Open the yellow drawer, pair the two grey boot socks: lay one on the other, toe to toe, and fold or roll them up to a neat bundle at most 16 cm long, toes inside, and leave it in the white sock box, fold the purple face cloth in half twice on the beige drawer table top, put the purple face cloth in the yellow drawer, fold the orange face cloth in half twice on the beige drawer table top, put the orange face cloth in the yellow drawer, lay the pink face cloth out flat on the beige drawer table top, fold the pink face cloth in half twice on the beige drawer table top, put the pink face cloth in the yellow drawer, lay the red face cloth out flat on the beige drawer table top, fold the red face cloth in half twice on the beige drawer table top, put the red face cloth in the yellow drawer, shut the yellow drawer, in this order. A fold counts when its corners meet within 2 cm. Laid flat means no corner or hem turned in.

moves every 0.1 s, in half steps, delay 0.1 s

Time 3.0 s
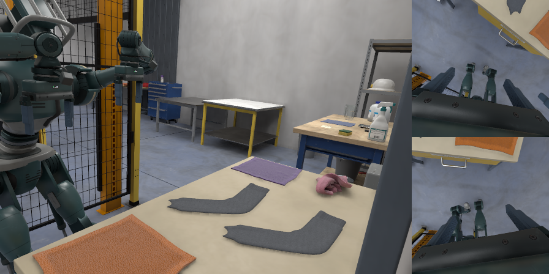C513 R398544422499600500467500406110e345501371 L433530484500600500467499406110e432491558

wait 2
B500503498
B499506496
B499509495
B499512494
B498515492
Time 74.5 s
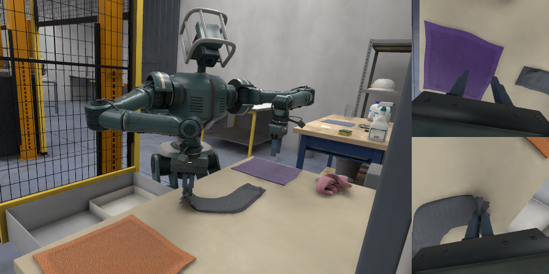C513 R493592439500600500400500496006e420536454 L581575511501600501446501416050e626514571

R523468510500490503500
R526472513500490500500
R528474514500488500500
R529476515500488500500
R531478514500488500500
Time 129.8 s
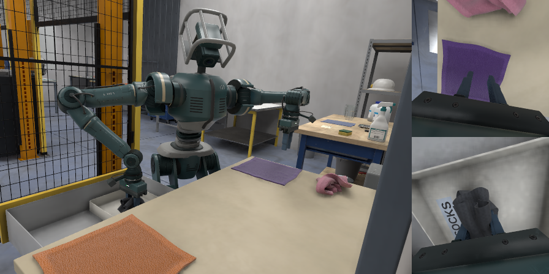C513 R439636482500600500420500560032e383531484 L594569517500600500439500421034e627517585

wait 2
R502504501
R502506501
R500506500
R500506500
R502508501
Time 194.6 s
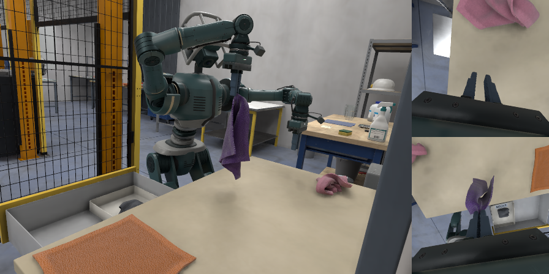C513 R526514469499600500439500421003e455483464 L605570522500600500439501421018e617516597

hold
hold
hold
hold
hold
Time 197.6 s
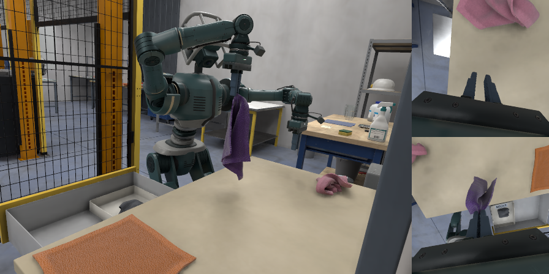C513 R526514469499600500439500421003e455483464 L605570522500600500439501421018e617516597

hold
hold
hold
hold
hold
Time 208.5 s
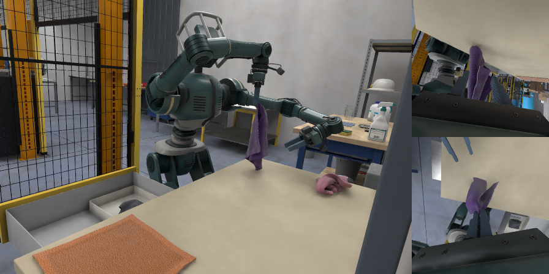C513 R556525521500600500480500402003e493478481 L595568519415553503496500400049e615532588

hold
R500500500
hold
hold
hold
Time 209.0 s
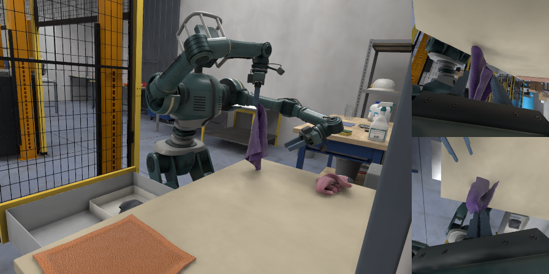C513 R556525521500600500480500402003e493478481 L595568519415553503496500400049e615532588

hold
hold
hold
hold
hold
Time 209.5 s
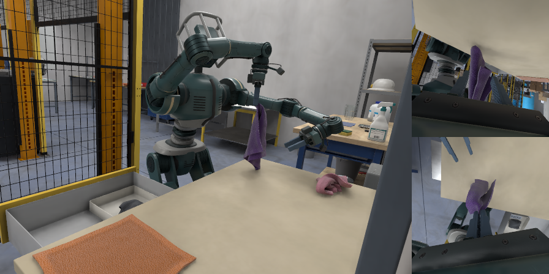C513 R556525521500600500480500402003e493478481 L595568519415553503496500400049e615532588

hold
L499500502
hold
hold
hold
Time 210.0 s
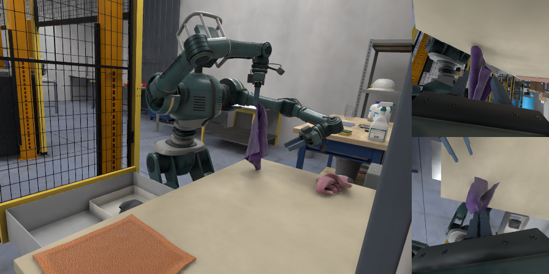C513 R556525521500600500480500402003e493478481 L595568520415553503496500400049e615532588

hold
hold
hold
hold
hold
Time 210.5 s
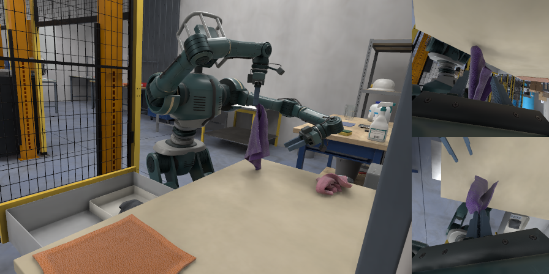C513 R556525521500600500480500402003e493478481 L595568520415553503496500400049e615532588

hold
hold
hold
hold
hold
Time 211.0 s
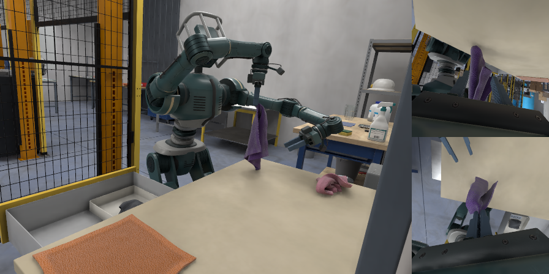C513 R556525521500600500480500402003e493478481 L595568520415553503496500400049e615532588

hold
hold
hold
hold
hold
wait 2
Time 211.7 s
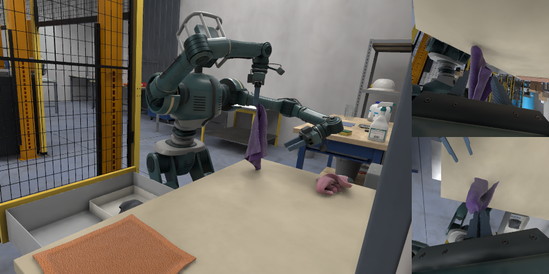C513 R556525521500600500480500402003e493478481 L595568520415553503496500400049e615532588

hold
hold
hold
L497502503499494502488
L493504508499486504500
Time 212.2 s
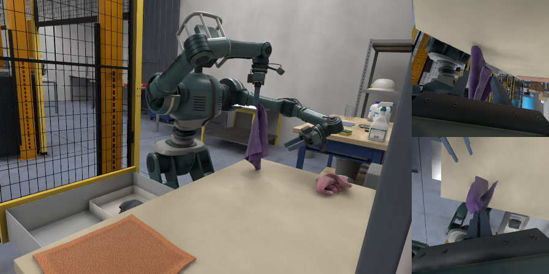C513 R556525521500600500480500402003e493478481 L595568520415553503496500400049e615532588

L491506511498478509500
L489506512498472511500
L490506515498470511500e504508568
L490506515497470513500e500506572
L488508514497468513500e499504568
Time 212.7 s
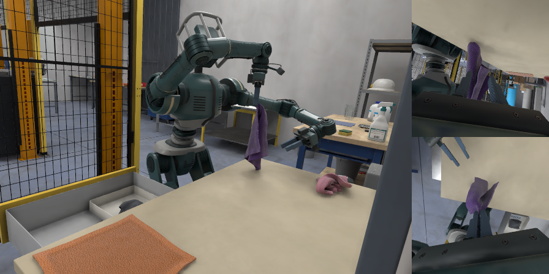C513 R556525521500600500480500402003e493478481 L593570522413546485517499401037e616534602

L490508515497468513500
L490506515497470513500
L488506514498470511500
L480508504496470510500
L471508493495472509500
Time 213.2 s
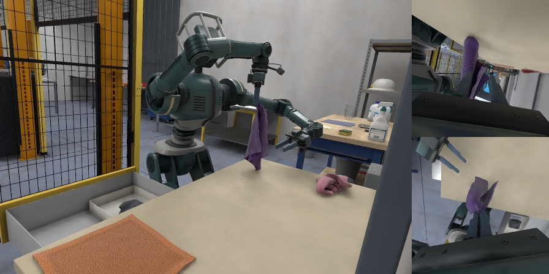C513 R556525521500600500480500402003e493478481 L589572526417535456547500412037e614536622

L465508488495472509500
L465510488493472508500
L473508492495478506500
L481504494498484506500
L490502496
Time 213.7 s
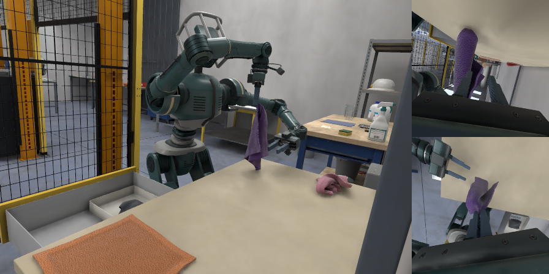C513 R556525521500600500480500402003e493478481 L581574524428527436566500425037e611537630

hold
hold
L495500496
L492502491498500499500
L488504484
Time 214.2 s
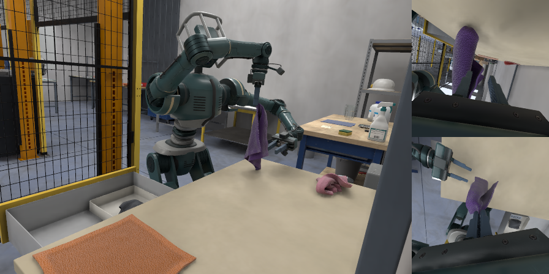C513 R556525521500600500480500402003e493478481 L580574523429526435568500426037e611537630

L486504480
L483504480
L483504480
L483504480
L486504480
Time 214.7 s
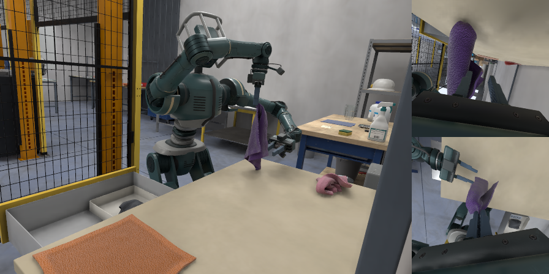C513 R556525521500600500480500402003e493478481 L576575518429526435568500426037e612539626

L489502482
L492502488
hold
hold
L500500500
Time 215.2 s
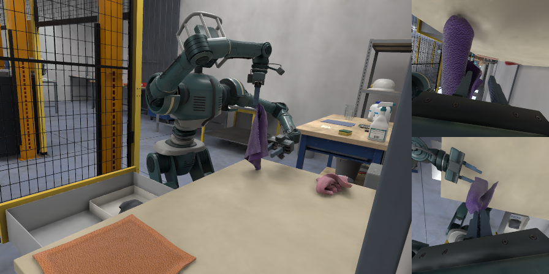C513 R556525521500600500480500402003e493478481 L573576514429526435568500426037e613541623

hold
L500500500500502500463
hold
hold
hold
hold
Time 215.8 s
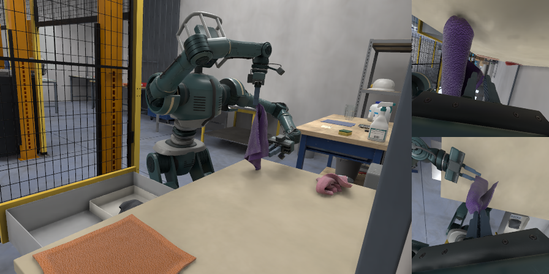C513 R556525521500600500480500402003e493478481 L573576514428526435567500426012e613541622

hold
hold
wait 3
R500502503 L507498504500502494500
R502502507500502500500 L516496509501508490500
R501504511500506500500 L526494513501514487500
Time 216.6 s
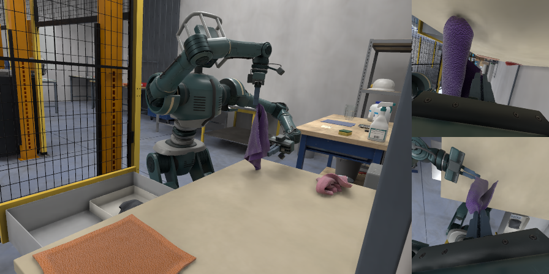C513 R556525521500600500480500402003e493478481 L574576514428527436567499425003e613540623

R502506513500506500500 L534492516500518482500e507478492
R504506514500506500500 L535492518500518479500e507474492
R502506515500506500500 L537492519500518479500
R502506515500506500500 L537490519502520480500
R502506515500508500500 L535488520502520480500
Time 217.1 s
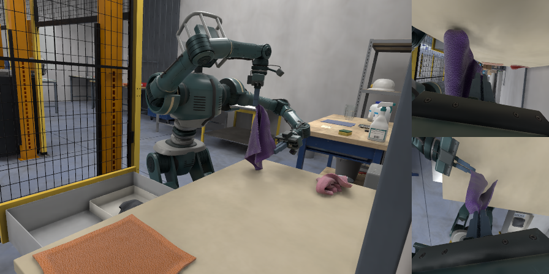C513 R556527525500600500474500403003e495478482 L582574519425539446554489417003e614535621

R504506514500508500500 L532486521500520479500
R501506514500506500500 L531484522500520479500
R501506514500506500500 L531484522502520480500
R502506515500508500500 L532486521502518480500
R504506514500508500500 L531484519502518480500
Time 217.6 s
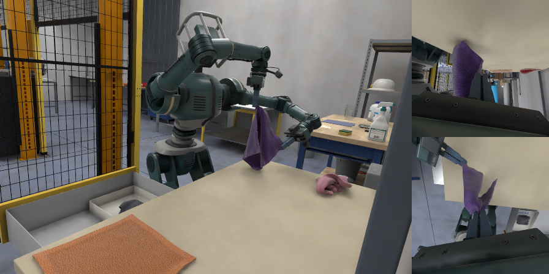C513 R557529529500600500468500405003e496477484 L591570525426554461535481408003e615531619

R504506514500508500500 L528482517501520477500
R502508515500506500500 L526482515501520477500
R501508514500506500500 L525480514502520480500
R501506514500508500500 L528480514502520480500
R504506514500508500500 L526480513502520480500
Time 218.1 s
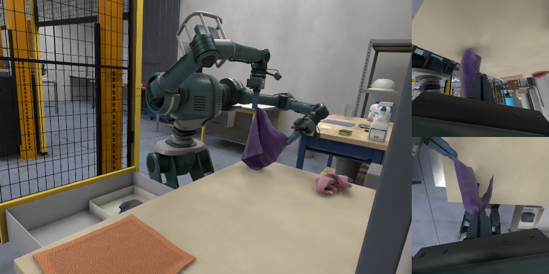C513 R558531533500600500462500408003e498477487 L599565529432568474515478404003e616527616

R502506515500508500500 L522478506500518479500
R502506515500508500500 L520476499500518479500
R501506514501508498500 L520476496502520480500
R502506513501508498500 L518476495502520480500
R504506514500506500500 L518476495502520480500e500472476
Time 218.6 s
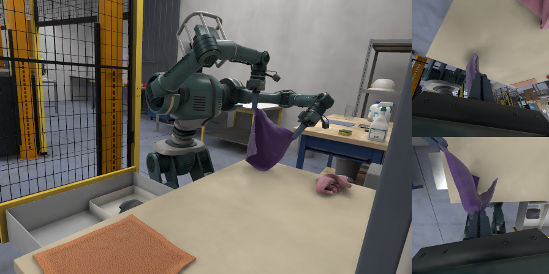C513 R558532537500600500455500411003e500477489 L605559530442580485493477403003e617522611

R502506515500506500500 L518476492500520479500e500470473
R502506515500508500500e504494514 L513474485500518479500e499476467
R502506515500508500500 L507472480503518479500
R502506515500508500500 L504472477502520480500
R501508514500508500500 L503472476500520479500
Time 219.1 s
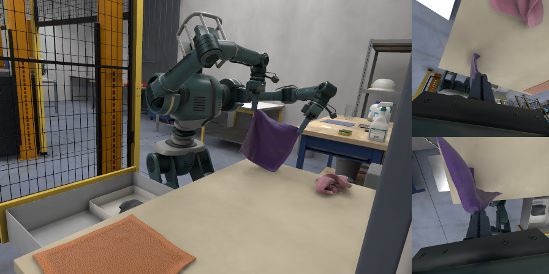C513 R559534540500600500449500414003e501476492 L609552527457590495472482406003e617516603

R502506513500508500500 L501472474500518479500
R502506515500506500500 L498472475500518479500
R502506515500506500500 L491472474502520480500
R502508515500508500500 L487472472502520480500
R502506513500508500500 L484470470500520479500
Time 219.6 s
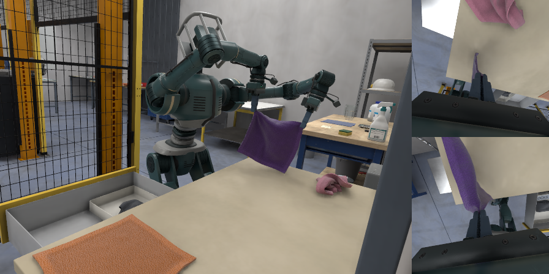C513 R560536545500600500444500417003e503476495 L609545520475597502453490412003e615510592

R502506513500506500500 L484472470500518479500e484460467
R502506513500506500500 L487476475502514483500e484462473
R501504508 L492482482502510489500e486470482
R502502504 L497490492500506494500e494486492
R502500501500502500500
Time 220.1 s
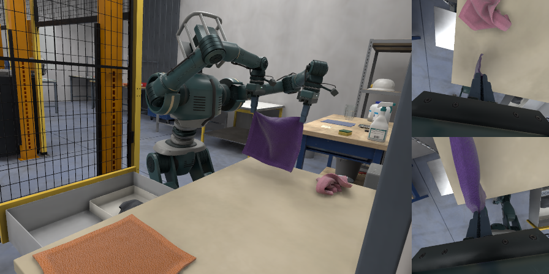C513 R560537548500600500440500420003e505475497 L605538514492600505440499420003e611501584

hold
hold
hold
hold
hold
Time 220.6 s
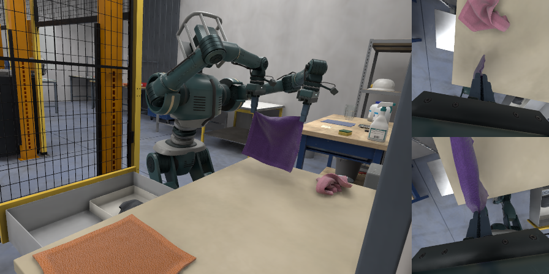C513 R560537548500600500439500421003e505475498 L605537513493600505439499421003e611501584

hold
hold
hold
hold
hold
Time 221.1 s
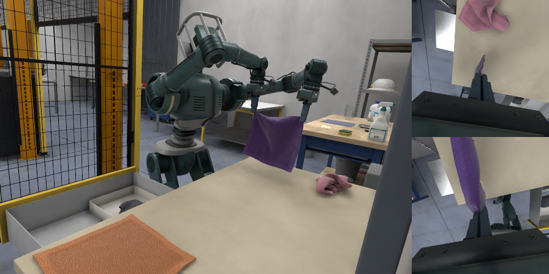C513 R560537548500600500439500421003e505475498 L605537513493600505439499421003e611501584

hold
hold
hold
hold
R494506498 L498506496498502496500
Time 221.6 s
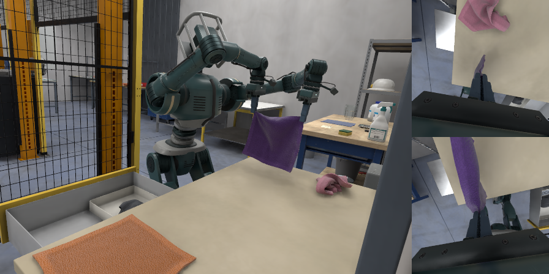C513 R560537548500600500439500421003e505475498 L605537513493600505439499421003e611501584

R488514495 L495512490495502493500
R482520490501500498500 L490518484495500490500
R479522484 L486520480494500489500
R477522477 L480520474
R477520472 L480518472
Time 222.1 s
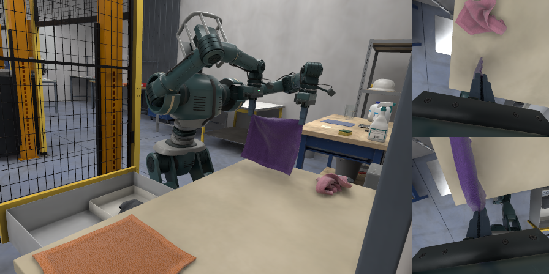C513 R557541546500600500439500421003e503476494 L603541510499600501439500421003e611501583

R477518469 L478518470
R475516470 L477516469
R478518473e479500479 L477518472
R478520473e479500479 L478522473
R478522473e482504478 L481524473
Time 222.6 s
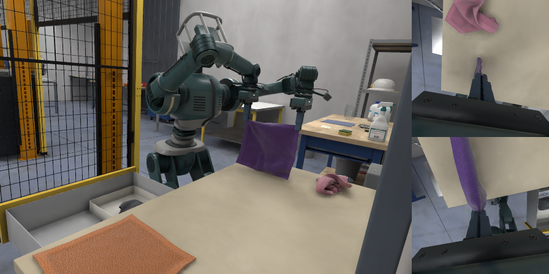C513 R551546538501600500439501421003e498477486 L597546502500600501439500421003e609503576

R480524474 L481524473
R481526473 L481524476
R481526476 L481526476
R481526476 L480526474
R480526474 L480526474
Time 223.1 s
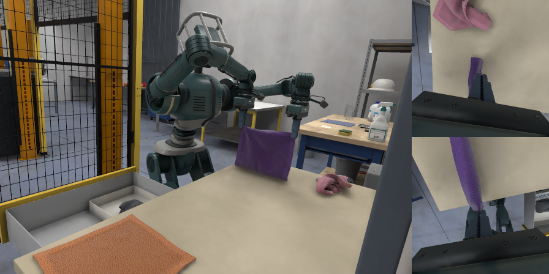C513 R545553531500600500439500421003e492480479 L591553495500600501439500421003e606506567

R480526474 L481526476
R481526476 L481526476
R483526477 L481528476
R483528477 L483530477
R483530477e486508485 L483530480
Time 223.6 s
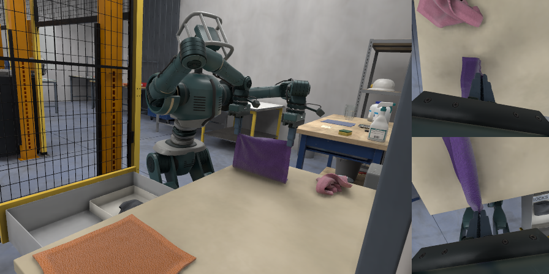C513 R540560525500600500439500421003e489482474 L587560489500600501439500421003e603509562

R483530477e486506488 L484528478
R484530478 L484530478
R483530477 L483530477
R483530477 L483530477
R482530478 L482530478
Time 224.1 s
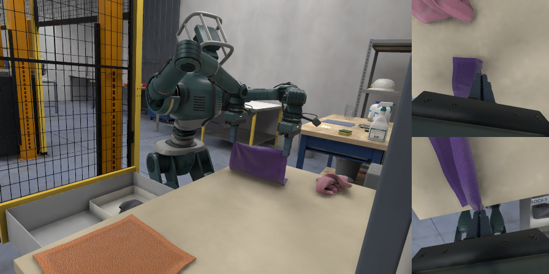C513 R535569518500600500439500421003e484486469 L582568482500600501439500421003e599513555

R483530480 L483530480
R484530478 L484530478
R484530478 L484532478
R484530478 L484532478
R485532481 L483530480
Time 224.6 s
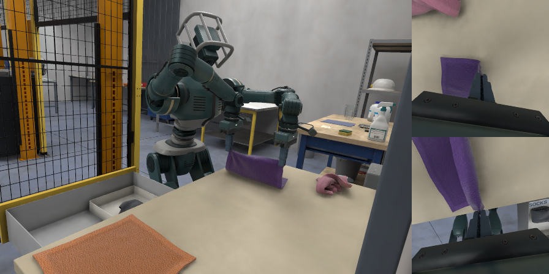C513 R531577512500600500439500421003e480490465 L577577476500600501439500421003e594518549

R485532481e489510491 L485532481
R484532478 L486532480
R484530478 L484532478
R483532480 L484532478498500499500
R485532481 L485532481
